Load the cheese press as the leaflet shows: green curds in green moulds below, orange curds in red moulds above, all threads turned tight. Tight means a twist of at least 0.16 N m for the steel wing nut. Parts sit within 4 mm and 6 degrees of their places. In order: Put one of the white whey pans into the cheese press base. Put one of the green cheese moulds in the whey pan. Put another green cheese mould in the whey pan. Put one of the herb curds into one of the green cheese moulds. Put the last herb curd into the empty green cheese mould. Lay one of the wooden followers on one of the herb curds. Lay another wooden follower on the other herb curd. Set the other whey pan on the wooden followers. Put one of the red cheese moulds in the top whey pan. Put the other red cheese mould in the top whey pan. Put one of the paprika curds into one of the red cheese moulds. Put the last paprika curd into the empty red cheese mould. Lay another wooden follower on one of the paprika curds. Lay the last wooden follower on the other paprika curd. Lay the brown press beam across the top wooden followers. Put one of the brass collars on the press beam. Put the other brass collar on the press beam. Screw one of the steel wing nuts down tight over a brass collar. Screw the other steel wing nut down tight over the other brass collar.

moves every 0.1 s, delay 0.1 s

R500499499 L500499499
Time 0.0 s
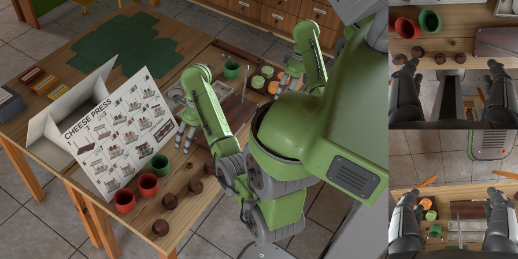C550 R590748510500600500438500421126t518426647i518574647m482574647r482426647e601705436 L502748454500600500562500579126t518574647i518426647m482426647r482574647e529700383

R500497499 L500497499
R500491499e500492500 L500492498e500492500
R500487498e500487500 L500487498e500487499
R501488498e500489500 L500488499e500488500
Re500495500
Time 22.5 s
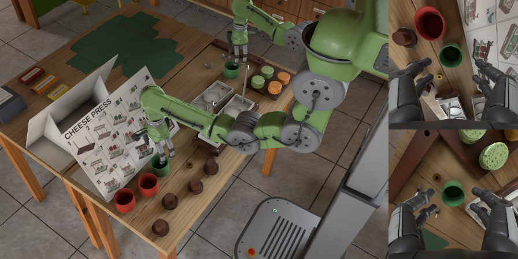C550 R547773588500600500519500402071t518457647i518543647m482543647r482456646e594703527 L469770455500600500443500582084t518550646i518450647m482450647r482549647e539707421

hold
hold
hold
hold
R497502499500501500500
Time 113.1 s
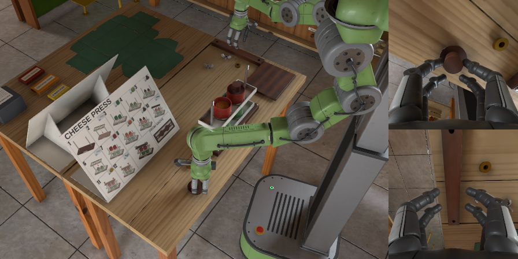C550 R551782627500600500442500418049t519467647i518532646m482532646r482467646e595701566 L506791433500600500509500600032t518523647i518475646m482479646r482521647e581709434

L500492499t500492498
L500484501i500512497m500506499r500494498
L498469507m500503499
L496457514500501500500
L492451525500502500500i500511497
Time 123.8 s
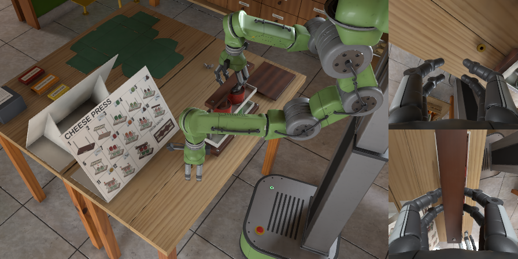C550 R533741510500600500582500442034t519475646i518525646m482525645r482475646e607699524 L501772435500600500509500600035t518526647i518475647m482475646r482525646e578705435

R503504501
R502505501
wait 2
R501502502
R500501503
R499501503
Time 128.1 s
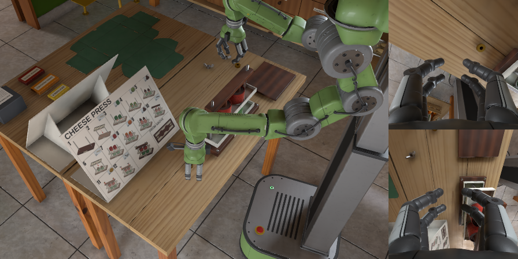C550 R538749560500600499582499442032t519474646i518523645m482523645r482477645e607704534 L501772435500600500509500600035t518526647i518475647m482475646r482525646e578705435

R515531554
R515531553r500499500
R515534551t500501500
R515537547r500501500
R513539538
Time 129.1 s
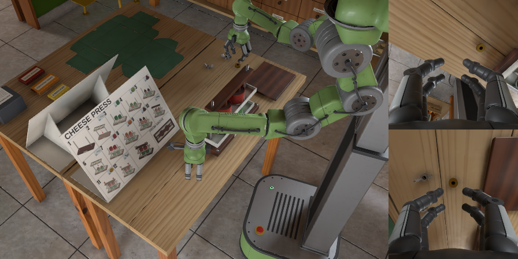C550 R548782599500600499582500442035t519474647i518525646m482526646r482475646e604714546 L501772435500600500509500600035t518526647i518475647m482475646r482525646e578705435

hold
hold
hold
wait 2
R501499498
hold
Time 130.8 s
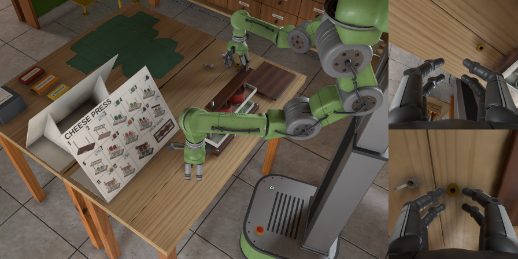C550 R548796599500600500581500442030t519477647i518524646m482524646r482477646e603716546 L501772435500600500509500600035t518526647i518475647m482475646r482525646e578705435

Rt500511500i500489500m500489500r500511500
Rt500502499i500497499m500497499r500502499
Rt500504498i500493497m500496498r500504498
Rt500504497
Rt500508497i500490497m500494498r500506498
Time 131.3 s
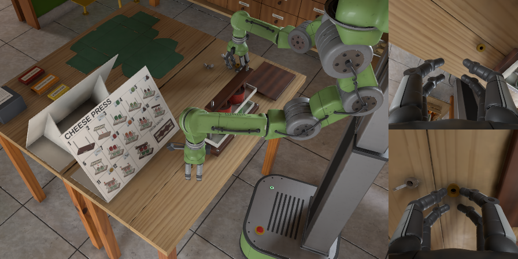C550 R548796599500600501581500442021t519482646i518519646m482514645r482486645e603716546 L501772435500600500509500600035t518526647i518475647m482475646r482525646e578705435

R501500499t500507498
R501494499
R500486497
R497476488
R494468475
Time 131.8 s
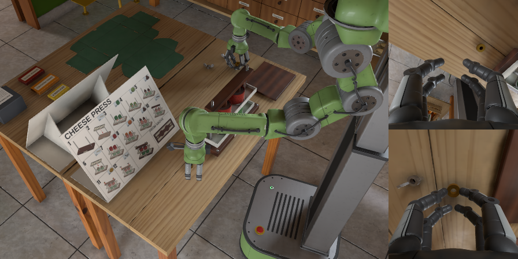C550 R547791596500600500581500442020t519483646i518519646m482510644r482490643e604715544 L501772435500600500509500600035t518526647i518475647m482475646r482525646e578705435

R490463464
R488461456
R487462452
R485463451499499500500
R484465450
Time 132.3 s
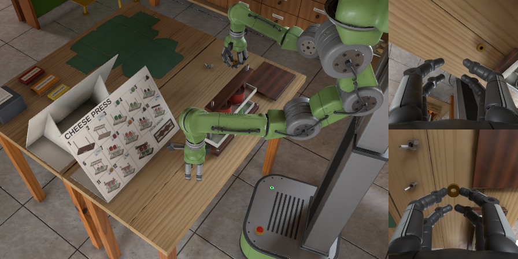C550 R542773576499600501582501442020t519483647i518519646m482510644r482490643e608713537 L501772435500600500509500600035t518526647i518475647m482475646r482525646e578705435

R485466449
R485466448
R485467448
R485469447
R484470447e488486493
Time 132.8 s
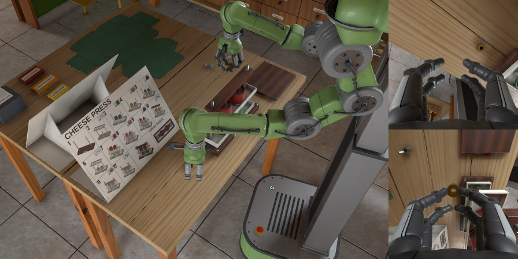C550 R533754547499600501582501443020t519483647i518519646m482510644r482490643e607705530 L501772435500600500509500600035t518526647i518475647m482475646r482525646e578705435

R484471446e483487492
R484470446e482483491 Le499499500
R485470446
R485470446
R485471446
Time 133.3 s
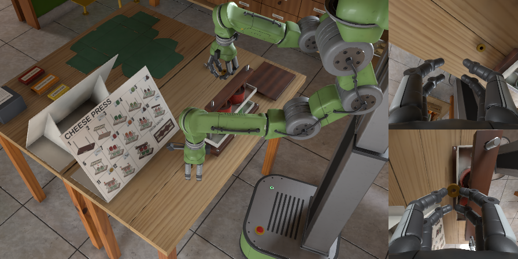C550 R524738518500600501582501443020t519483647i518519646m482510644r482490643e598696525 L501772435500600500509500600035t518526647i518475647m482475646r482525646e578705435

R485472446
R485476444
R485482444
R486495449
R489507458499501501500
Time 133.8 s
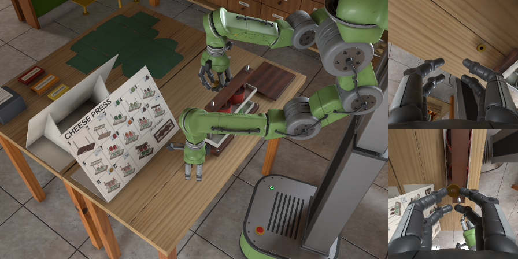C550 R516728489500600501582500443020t519483647i518519646m482510644r482490643e586686514 L501772435500600500509500600035t518526647i518475647m482475646r482525646e578705435

R494512473
R498512487
R500508496
hold
R501500501
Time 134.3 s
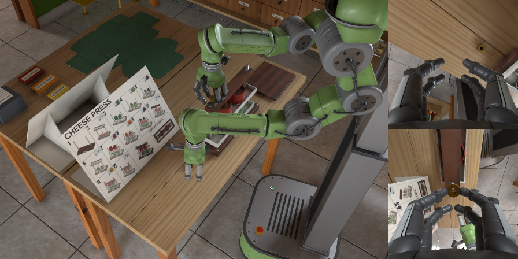C550 R513733481500600500581500442020t519483647i518519646m482510644r482490643e583687510 L501772435500600500509500600035t518526647i518475647m482475646r482525646e578705435

hold
hold
hold
hold
hold
hold
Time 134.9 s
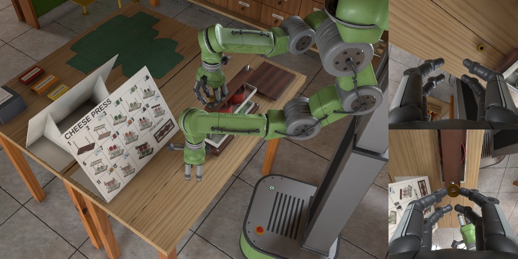C550 R513733481500600500581500442020t519483647i518519646m482510644r482490643e583688510 L501772435500600500509500600035t518526647i518475647m482475646r482525646e578705435

R502499501
R502499502
hold
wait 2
R502500501
R501503501
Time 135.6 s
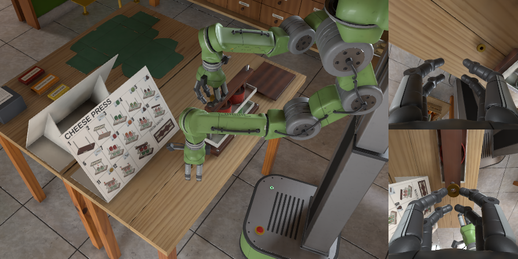C550 R513733481500600500581500442020t519483647i518519646m482510644r482490643e583688511 L501772435500600500509500600035t518526647i518475647m482475646r482525646e578705435

R500504501
R500505501500500499500
R500505501
R501505501
R501504501
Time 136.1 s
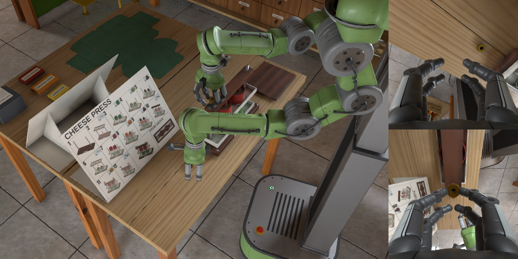C550 R513736482501600500581499442020t519483647i518519646m482510644r482490643e583688511 L501772435500600500509500600035t518526647i518475647m482475646r482525646e578705435

R502504501500500501500
R502503500
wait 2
R501499501
hold
R501503501
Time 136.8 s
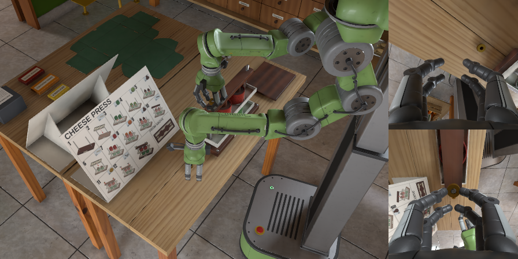C550 R513738482500600500581500442020t519483647i518519646m482510644r482490643e583690511 L501772435500600500509500600035t518526647i518475647m482475646r482525646e578705435

R501508501
R501510501
R501509501t500505498i500492498 L501499500
R501506500t500502499i500497499
Rt500499500i500501500
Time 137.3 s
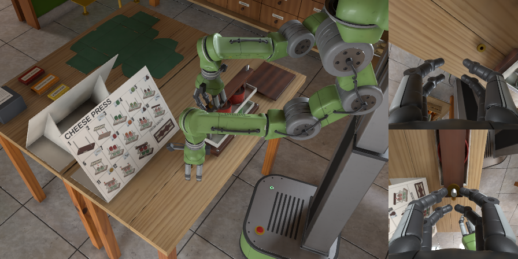C550 R513743482500600500581500442021t519483646i518519646m482510644r482490643e583692511 L501772435500600500509500600035t518526647i518475647m482475646r482525646e578705435

R502500501t500499500m500502500r500498500
Rt500498500i500502500m500503500r500497500
Rt500498500i500502500m500504500r500496500 L501502505
Rt500495500i500506500m500507501r500493501 L501505512
R501494501t500493500i500510500m500512502r500488502 L501509524
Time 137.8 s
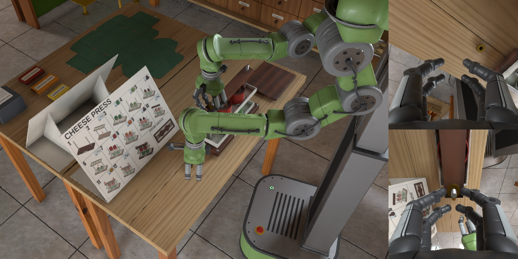C550 R513743482500600500581500442027t519479647i518522646m482513644r482487644e584692511 L501774437500600500509500600035t518526647i518475647m482475646r482525646e578705435

R501487501i500511500m500512502r500488502 L500514534
R502479506500501500500i500504500m500509502r500490502 L500516539
R504475513500503500500t500499500i500498500r500495501 L500516538
R507476529500508500500i500495500r500498501 L501512530
R510482546500513500500t500502500i500499500m500500501r500500501 L501507519
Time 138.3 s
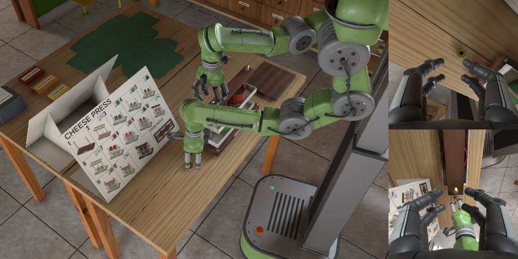C550 R514733488500600500578500438038t519473647i518528646m482525646r482474646e585688514 L500782455500600500509500600035t518526647i518475647m482475646r482525646e575708438

R512492557500516499500t500501500i500499500m500499500 L501503509
R513502561500517499500t500505499i500494499m500493499r500506499 L501501504
R513511561501517499500t500502500i500496500m500498500r500502500
R512517561501518500500t500504499i500496499m500495499r500505499
R511521559501518500500t500501501i500500501m500501501r500500501
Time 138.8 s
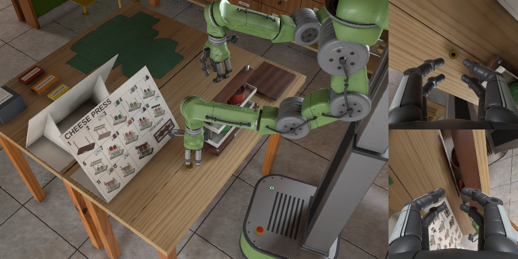C550 R520734519500600500555500417030t519477646i518523646m482522646r482477646e595690525 L500783457500600500509500600035t518526647i518475647m482475646r482525646e574708438

R512522559501517500500t500501500i500498500m500498500r500502500
R512522559501517500500t500504499i500493498m500493498r500507498 L501499500
R513522558500517500500t500502500i500497500m500498500r500502500
R513520558501517500500t500503499i500497499m500497499r500504499
R512518559501516500500t500499500i500502501m500502501r500499501
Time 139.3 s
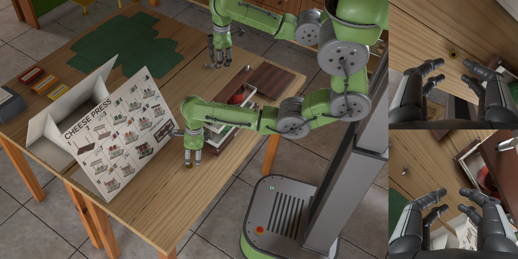C550 R526746550500600499527499404023t519480646i518520646m482518646r482481646e600696533 L500782457500600500509500600035t518526647i518475647m482475646r482525646e574708438

R511518559501515500500t500501500i500500501m500499500r500501500
R512519559501515500500t500503499i500495499m500495499r500505499
R512520559501515500500t500502501i500497501m500499501r500501501
R512521558501515501500t500501500i500497499m500497500r500503499
R511524557501515501500t500499501i500501501m500501501r500499501
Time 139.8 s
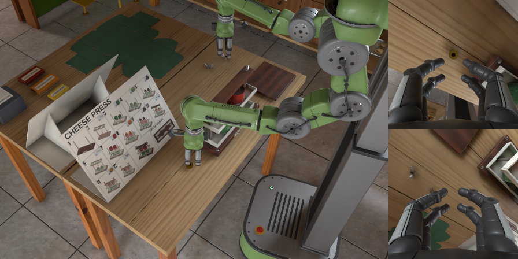C550 R531757582500600499499499400018t519482646i518517646m482516646r482484646e597699543 L500783457500600500509500600035t518526647i518475647m482475646r482525646e574708438

R511526556502515500500t500501500i500499500m500499500r500502500
R511528555502514500500t500504499i500494498m500494498r500506498e490506526
R510529553502513501500t499500500i500500501m500500501r500500501
R509530547501512501500t500500501i500501501m500502501r500498501
R507528539501510501500t500499501
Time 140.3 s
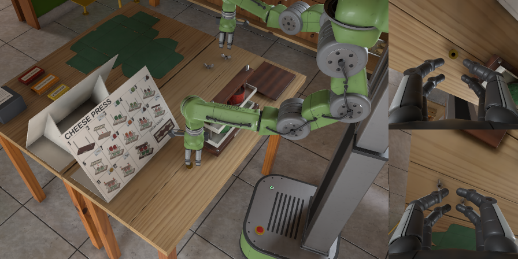C550 R536771608500600499476499403014t518484646i518515646m482513646r482487646e593701554 L500782458500600500509500600035t518526647i518475647m482475646r482525646e575710438

R505524525502507500500
R503516512
R501508503
R500503499501500501500
R500499499
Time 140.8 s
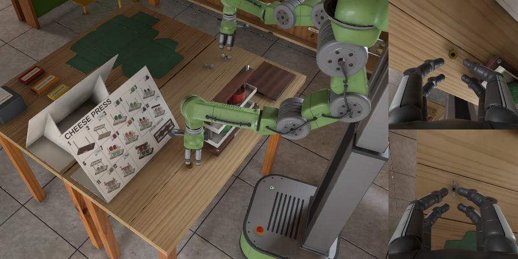C550 R538781617500600500468500405017t519483647i518517647m482516647r482484647e589701563 L500782458500600500509500600035t518526647i518475647m482475646r482525646e575710438

hold
hold
hold
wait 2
R500499498 L501500498
R500499497
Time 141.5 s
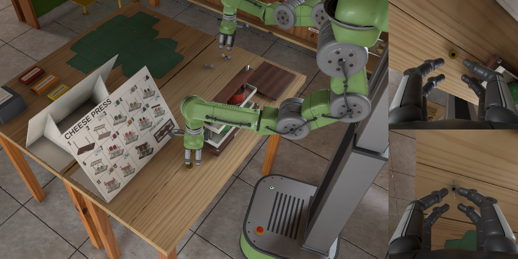C550 R538781618500600500468500405017t519483647i518517647m482516647r482484647e590701562 L500782458500600500509500600035t518526647i518475647m482475646r482525646e574710438

hold
hold
hold
L501506499
L501514499
L501522499
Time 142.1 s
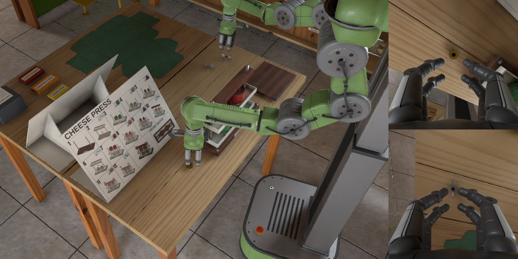C550 R538781617500600500468500405017t519483647i518517647m482516647r482484647e590701562 L500785457500600500509500600035t518526647i518475647m482475646r482525646e574710438

L500526499
L501523499
L501516500t500497500i500503500m500502500r500498500
L501508500t500491500i500509500m500508500r500492500
L501503499t500488500i500512500m500511500r500489500
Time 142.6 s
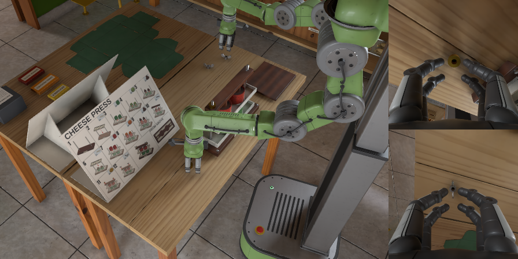C550 R537781617500600500468500405017t519483647i518517647m482516647r482484647e590701562 L500796457500600500509500600033t518524647i518476647m482476646r482524646e572713439

L501501499t500489500i500511500m500511500r500489500
Lt500497499i500505499m500504499r500496499
Lt500496497i500509496m500504497r500496497
hold
Lt500491497i500513496m500507498r500493498
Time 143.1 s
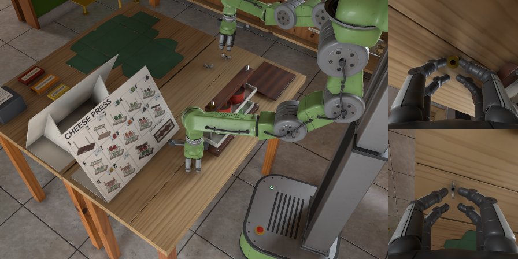C550 R538781617500600500468500405017t519483647i518517647m482516647r482484647e590701562 L500796457500600500509500600020t518518647i518481647m482487645r482513645e573713439

L501500499i500512497
L501494499
L501485499
L500470500
L501457502
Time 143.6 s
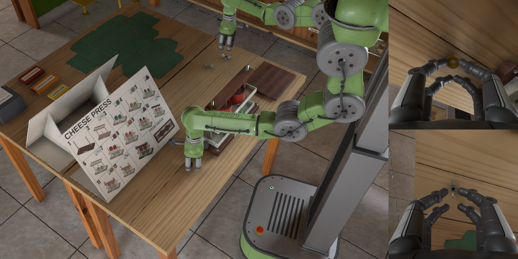C550 R537781617500600500468500405017t519483647i518517647m482516647r482484647e590701562 L500792457500600500509500600019t518517647i518482647m482492644r482508644e574711438

L500446505
L500440508
Re499501501 L500439513e494477504
L500440519
L501443527
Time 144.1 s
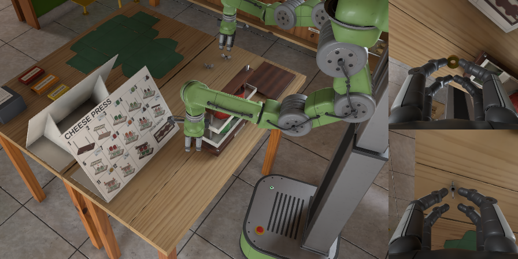C550 R538780617500600500468500405017t519483647i518517647m482516647r482484647e590701562 L500762462499600500509500600019t518517647i518482647m482493644r482508644e574702439

L502447534
L505452541
L509459547
L516465550
L523470550
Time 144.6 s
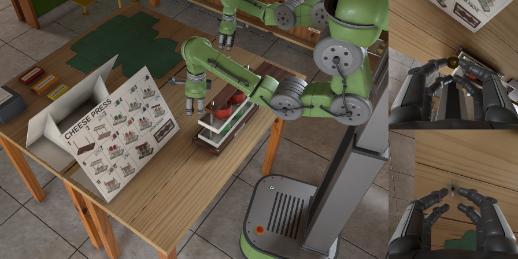C550 R537781617500600500468500405017t519483647i518517647m482516647r482484647e590701562 L502739480499600500509500600019t518517647i518482647m482493644r482508644e569694445

L531476548
L537481545
L542484544
L544485542
L546489540
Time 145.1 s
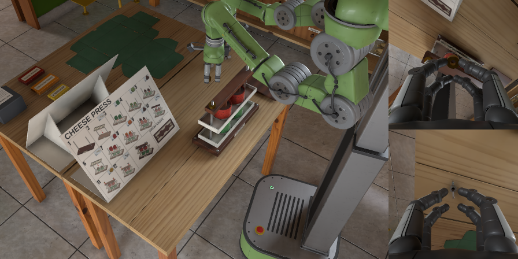C550 R538781617500600500468500405017t519483647i518517647m482516647r482484647e590701562 L521726509499600500509501600019t518517647i518482647m482493644r482508644e571687455

L548492538501501499500
L550499536
L550506533
L546514527e511509511
L538518520e510508506
